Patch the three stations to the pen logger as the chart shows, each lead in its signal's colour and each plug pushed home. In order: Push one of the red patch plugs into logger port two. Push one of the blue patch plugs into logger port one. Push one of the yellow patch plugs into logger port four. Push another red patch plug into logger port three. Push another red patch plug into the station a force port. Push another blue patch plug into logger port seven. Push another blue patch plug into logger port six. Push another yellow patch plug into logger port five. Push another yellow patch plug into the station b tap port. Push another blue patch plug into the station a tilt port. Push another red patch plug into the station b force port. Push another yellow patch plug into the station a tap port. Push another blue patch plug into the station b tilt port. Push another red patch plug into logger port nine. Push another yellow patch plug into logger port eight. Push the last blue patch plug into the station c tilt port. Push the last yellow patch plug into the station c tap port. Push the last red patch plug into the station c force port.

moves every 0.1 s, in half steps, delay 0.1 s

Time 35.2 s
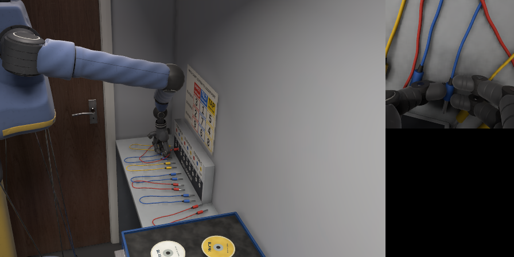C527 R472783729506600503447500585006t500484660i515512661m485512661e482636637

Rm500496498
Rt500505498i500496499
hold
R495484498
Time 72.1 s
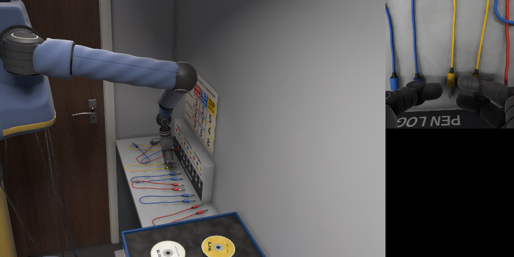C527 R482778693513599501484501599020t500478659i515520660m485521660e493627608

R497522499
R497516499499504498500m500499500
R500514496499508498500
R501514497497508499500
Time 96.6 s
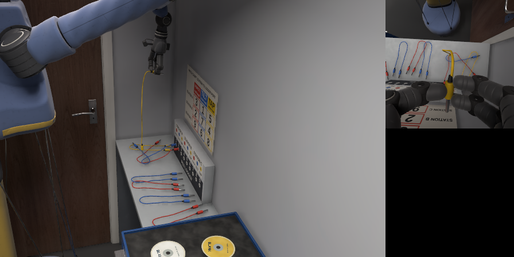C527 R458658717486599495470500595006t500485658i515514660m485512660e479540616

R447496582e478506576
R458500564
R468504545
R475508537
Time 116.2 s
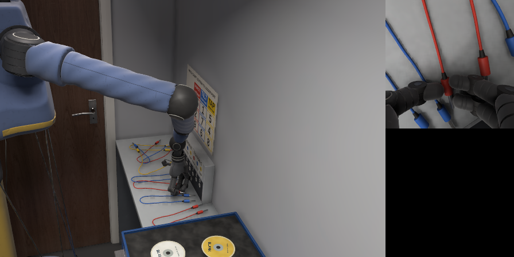C527 R497782642505600496552500585007t500482659i515510661m485514659e494629558

R497490502500522500500i500493495e500502500
R497498504499524498500t500509495i500490495m500495498e500506504
R498502501499524498500t500509495
R498504501500520500500
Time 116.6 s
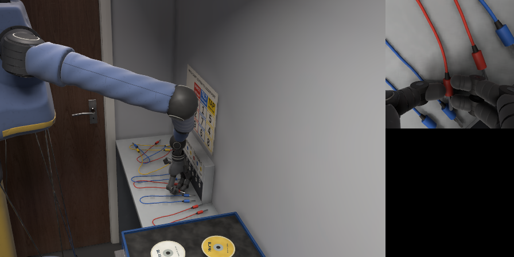C527 R497782642505600495565500576006t500483659i515510661m485512659e494630559

R497502499500512500500i500490494
hold
hold
Rt500507496i500492496m500497499
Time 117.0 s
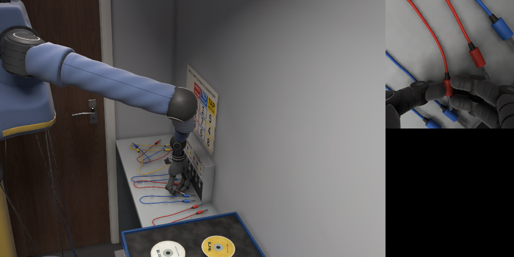C527 R497782642505600495569500572006t500483659i515510661m485512659e494631558

Rt500502499i500497499m500499500
Rt500499500i500501500m500501500
Rt500498500i500502500m500502500
Rt500496500i500504500m500504500
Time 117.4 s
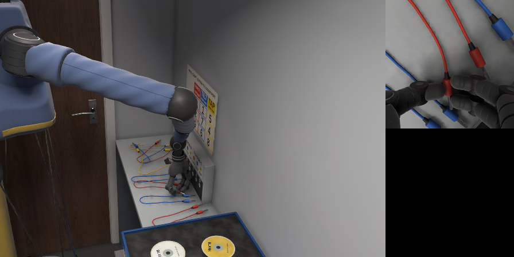C527 R497782642505600495569500573008t500482659i515511661m485513659e494631558

Rt500495500i500505500m500505500
Ri500509499m500506500
Rt500499499
hold
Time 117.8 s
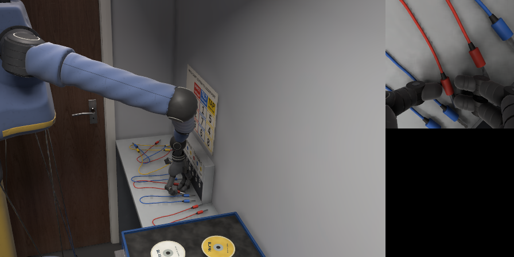C527 R497782642505600495569500573020t500477659i515520660m485519659e494631558

hold
hold
R497496502500496500500
R497494502500488500500
R495494503500480500500
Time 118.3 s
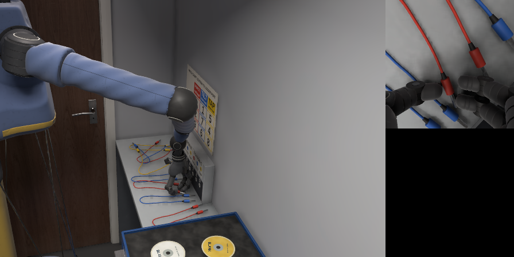C527 R497782642505600495567500574020t500478658i515521660m485520660e494631558

R492496502500478500500
R494506501500486500500e501500506
R496512500
R498508501
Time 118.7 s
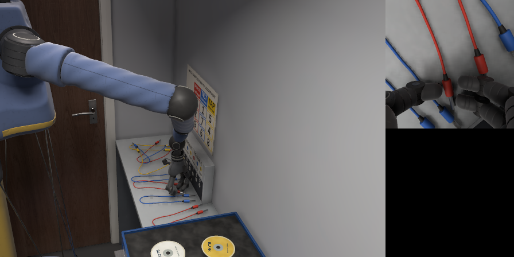C527 R496783642505600496557500582020t500478658i515521660m485520660e494630559

hold
hold
Rt500505500i500497501m500496500
Rt500506500i500496501
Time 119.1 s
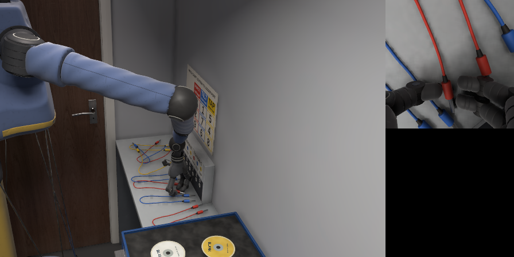C527 R497784642505600496557500582020t500478658i515520659m485520660e494631559

Rm500496500
R496494500t500504500i500496501m500496500
R496490500t500498500i500496501m500501500
R498490501i500496500
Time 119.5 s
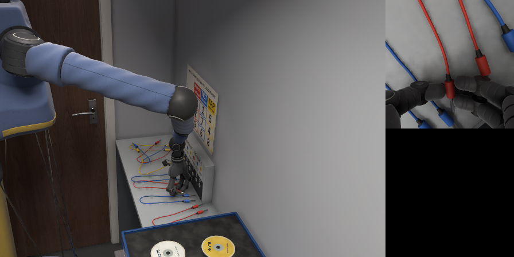C527 R496783642505600496557500582009t500484659i515515660m485516660e494630559

Ri500495500
Ri500495500
Ri500495500
Rt500502500i500500499m500499500
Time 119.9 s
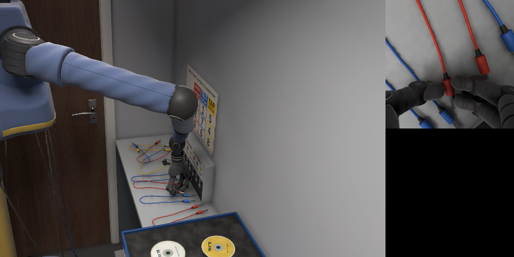C527 R496783642505600496557500582011t500481658i515510660m485518660e494630559

Rt500503499i500500499m500498499
Rt500501500m500499500
Rt500498500i500500501m500502500
Rt500496500i500502500m500504500
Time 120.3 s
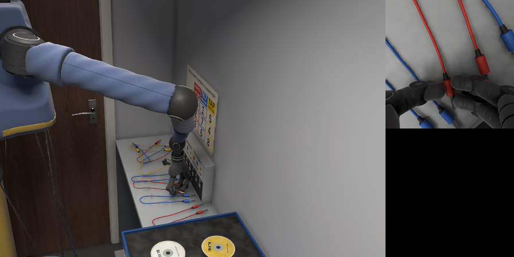C527 R497783642505600496557500582010t500482659i515510660m485517659e494630559

Rt500495500i500503500m500505500
Rt500494500i500513500m500507500
Rt500496500m500503501
Rt500498500
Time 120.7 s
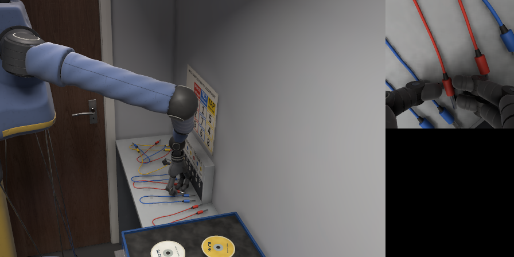C527 R497783642505600496557500582024t500475659i515520660m485523660e494630559

hold
hold
R497494502
R497478502501500502500
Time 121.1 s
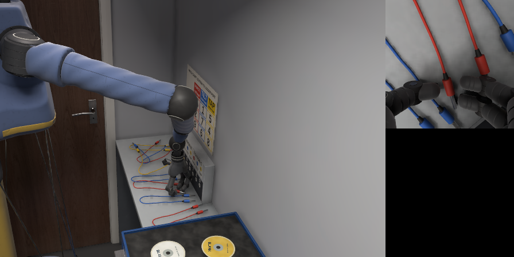C527 R496782642505600496557500582026t500474659i515523660m485523660e494630559

R498458501502500503500
R497442499505500504500e501468477
R496440497503500505500
R498446501503500505500
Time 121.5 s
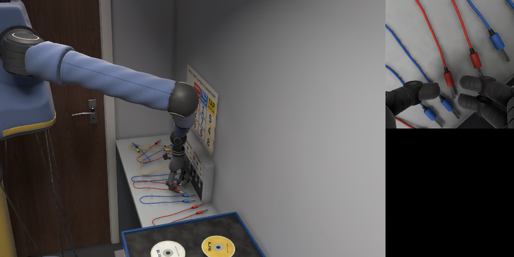C527 R496770642502600499557500582026t500474659i515523660m485523660e494623554

R498460501
R498476501501500502500
hold
hold
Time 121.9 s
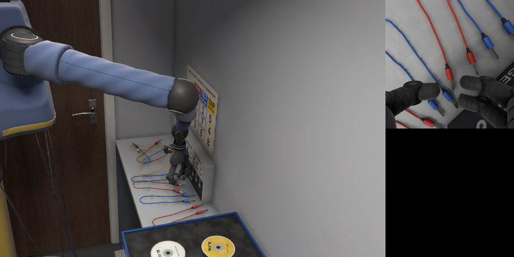C527 R496766642501600500557500582026t500474659i515523660m485523660e494621551

hold
R496512500499484498500t500502499i500499499m500499499
R494528501497470495500t500505498i500497498m500497498
R494542501496460493500t500502499i500499499m500498499e504514532
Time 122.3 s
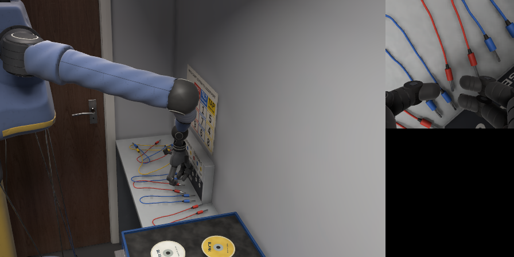C527 R496770642502600499548500588024t500476658i515523659m485522660e494622553

R495552503496458493500t500504499i500497499m500497499
R495550503498472497500t500506498i500495499m500495499
R496542500499490498500t500507497i500494498m500495498
R496532497t500497502i500502501m500501501
